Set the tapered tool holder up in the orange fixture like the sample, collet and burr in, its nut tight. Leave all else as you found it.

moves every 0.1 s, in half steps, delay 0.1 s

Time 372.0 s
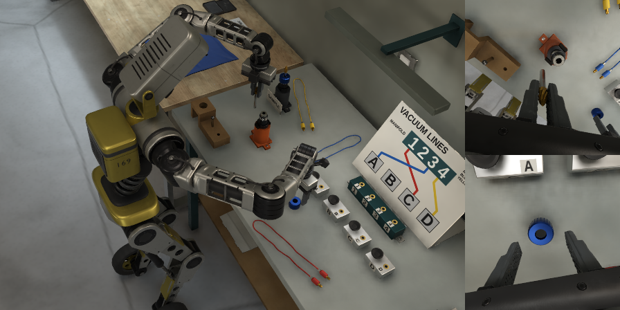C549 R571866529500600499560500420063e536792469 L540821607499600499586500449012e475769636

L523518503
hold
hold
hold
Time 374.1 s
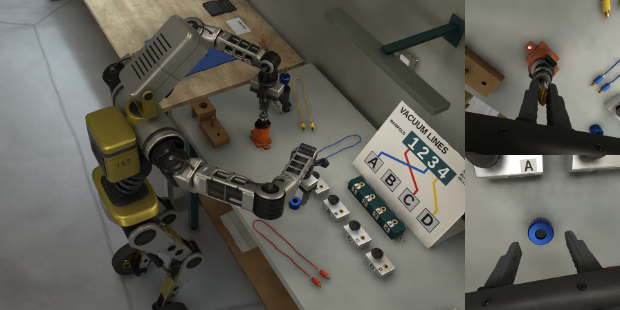C549 R571866529500600499560500420063e536792469 L544839607500600500586500449024e479777637

R500548504 L500448500e494472490
R500554504503498499500 L500424500e493468487
R499548502503500499460 L496416507e487466491
R500528500500500500460 L477446540
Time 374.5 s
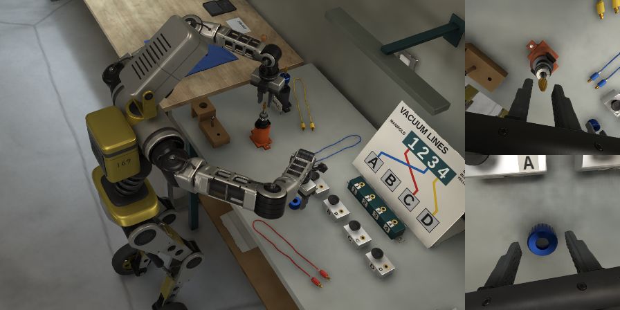C549 R571876530500600500561500421063e538795471 L544826607500600501586500449028e477770634

R500508500500500500460 L460488574
R499500502500500500490 L451508590
R499500502500500500490 L451510590
R500500500500500500490 L451510587
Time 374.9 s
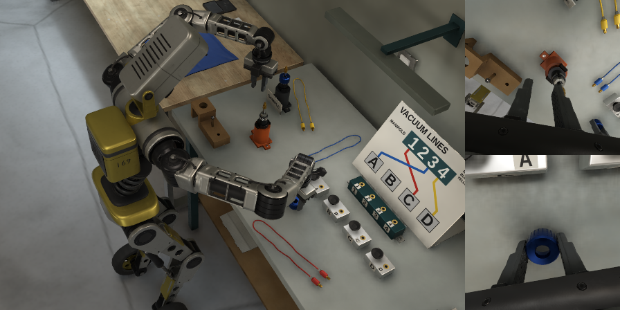C549 R571878530500600500561500421041e538796472 L535823623500600500586500449028e465769649

L451510587499500502500e443504554
L453508586e442504547
L455508583e445506541
L463508567
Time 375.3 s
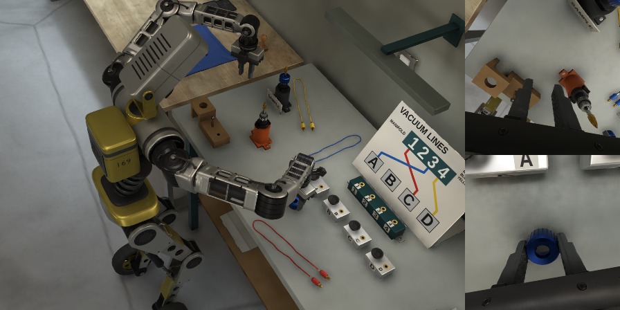C549 R571878530500600500561500421041e538796472 L526824640500600500586500449028e456770658

L474504545
L486502522
hold
hold
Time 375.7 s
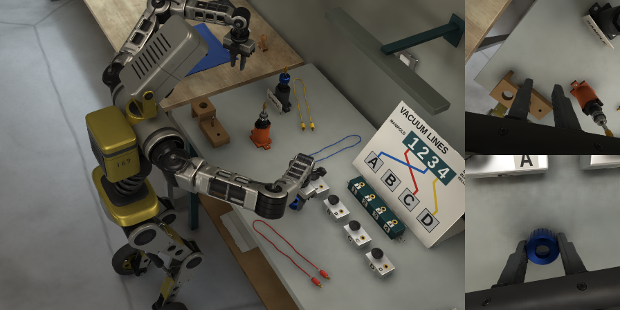C549 R571878530500600500561500421041e538796472 L519826651500600500586500449028e448772663

hold
R499474502
R500446504
R496422512500498500500
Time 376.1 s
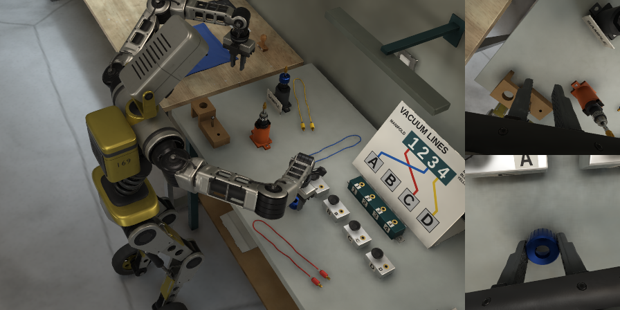C549 R571876530500600500561500421041e538795471 L520826651500600500586500449028e449772663

R494406517500496500500
R493400521500494500500e495462504
R493400521500494500500e497460510
R493400523e498464512
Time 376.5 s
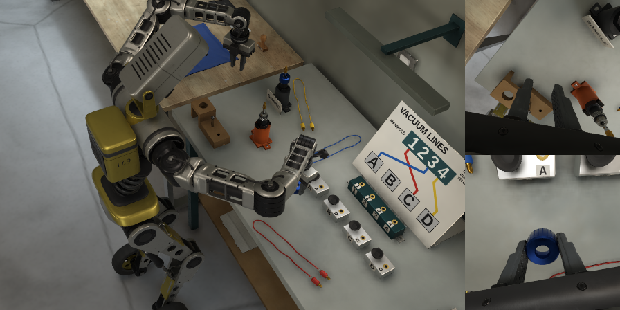C549 R570857533500600501563500422041e537788470 L520826651500600500586500449028e449772663

R493400523500496500500e498462517
R492402525500494500500
R490406533499492502500
R483420550499490502500
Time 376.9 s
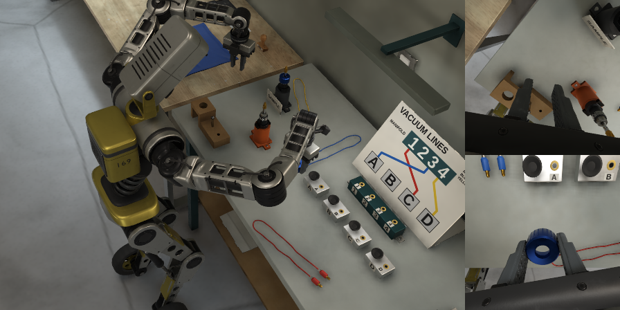C549 R568834539500600501566500425041e536780473 L520826651500600500586500449028e449772663

R476438569500486500500
R472462585500482500500
R469484594500480500500e511474575
R468496596500480500500e508478581
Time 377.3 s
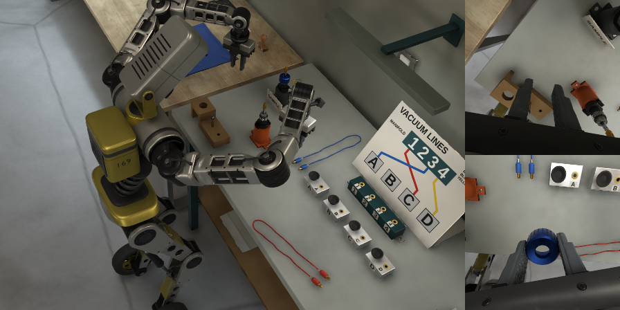C549 R562820556500600500575500434041e539772490 L520826651500600500586500449028e449772663

R467498595501480498500e505486581
R467500595501480498500e503492582
R467500598502480501500e498496587
R467502598502480501500e494500589
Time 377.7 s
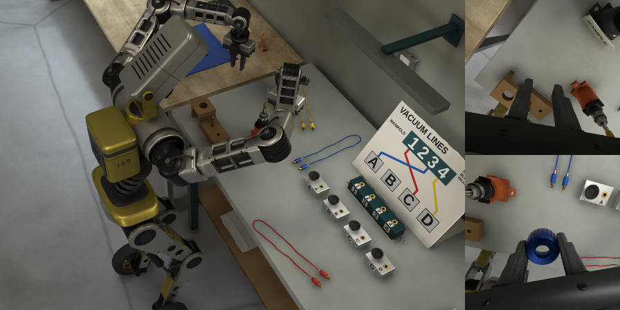C549 R555820574500600500583499445041e539769504 L520826651500600500586500449028e449772663

R467506595501478498500e489504587
R468512592501480498500e485508587
R470518588500482500500e481514585
R478520569500486500500e481514567
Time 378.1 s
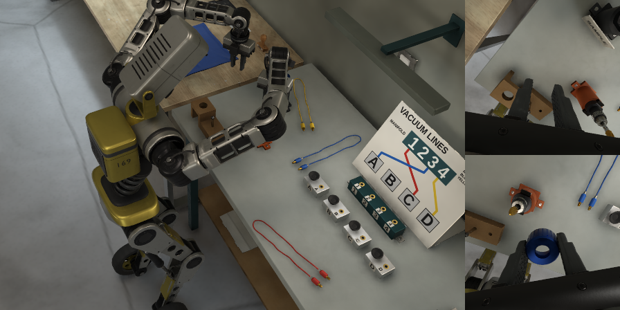C549 R548821596500600500591500458041e537770525 L520826651500600500586500449028e449772663

R484518548503490499500
R493508523503494499500
hold
hold
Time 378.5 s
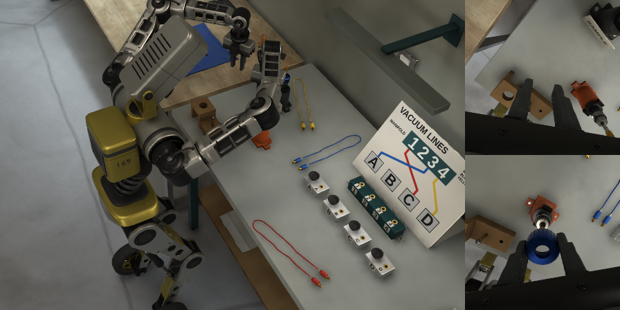C549 R544825607500600500594500466041e534773536 L520826651500600500586500449028e449772663

hold
R500514500
R500532500
R501544498
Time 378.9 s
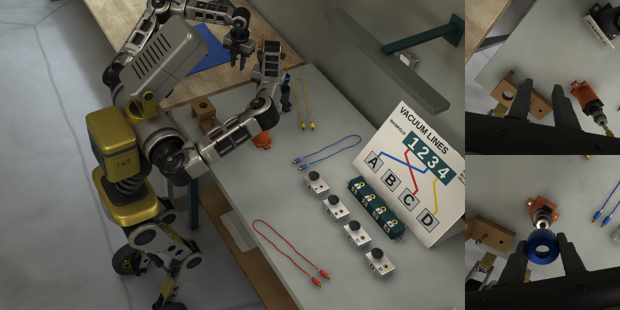C549 R544826607500600500594500466041e534773535 L520826651500600500586500449028e449772663

R501550498
R500554500
R500552500
R500542500
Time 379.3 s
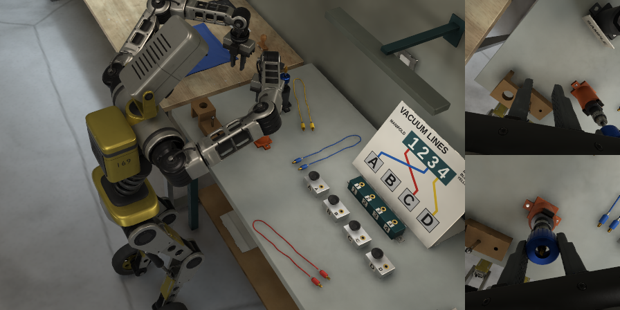C549 R544839607500600500594500466041e537780535 L520826651500600500586500449028e449772663

R500530500
R500524500
R498518499
R500510500
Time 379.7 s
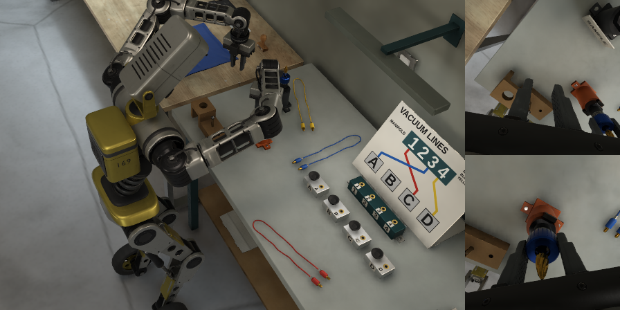C549 R544845607500600500594500466041e537782536 L520826651500600500586500449028e449772663

hold
hold
R498506499500544500500e497492501
R498506499500590500500
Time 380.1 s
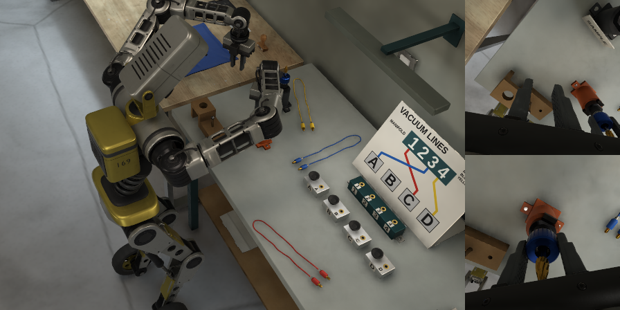C549 R544846607500600500594500466041e537783536 L520826651500600500586500449028e449772663

R498506499500604500500
R498506499499606502500
R498506499499606502500e493484505
R497506501500606500500
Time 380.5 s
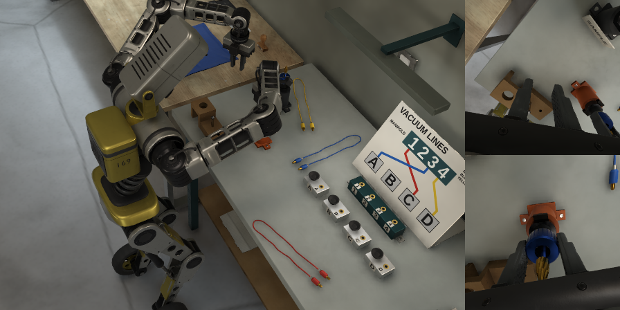C549 R544846607500600500538500408041e536779536 L520826651500600500586500449028e449772663

R499506502500606500500
R499506502499606502500
R499506502500606500500e490484506
R499506502500606500500
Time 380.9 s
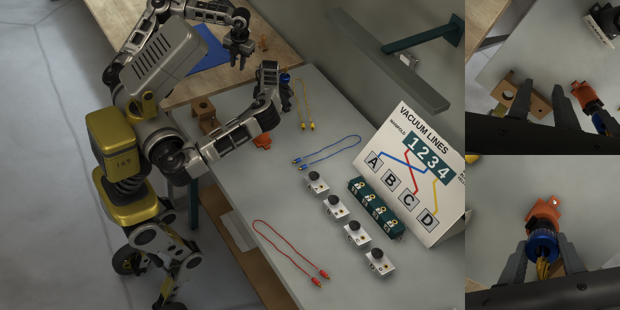C549 R544846607500600500469500405041e535777537 L519826650500600500586500449028e449772663

R499506502499606502500
R500506500500606500500
R500506500500608500500e486482509
R500506500499608502500
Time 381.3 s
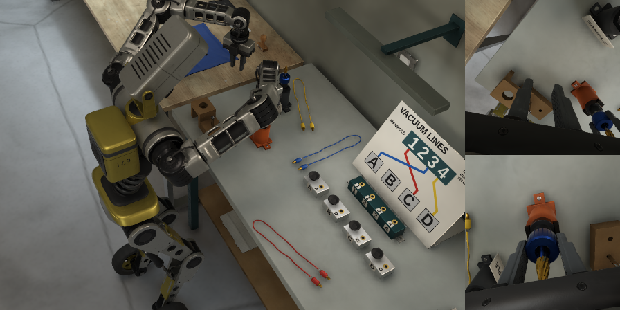C549 R544846607500600500406500466041e532772539 L519826651500600500586500449028e449772663

R502506501500606500500
R502506501500606500500e496498503 L502500501
R502506501500606500500e503504499
R502506501500606500500
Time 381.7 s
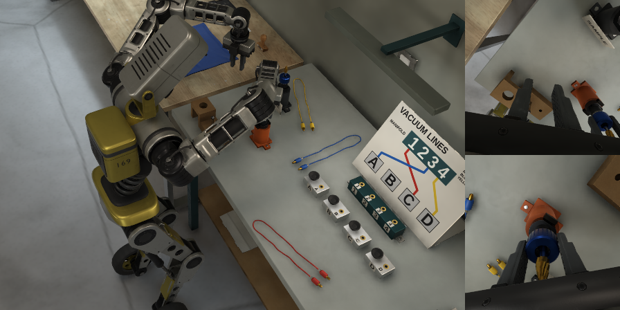C549 R544846607500600500406500535041e530770540 L519826651500600500586500449028e449772663

R503506499500606500500e500502500
R503506499500606500500
R503506499500606500500e503504499
R503506499500606500500
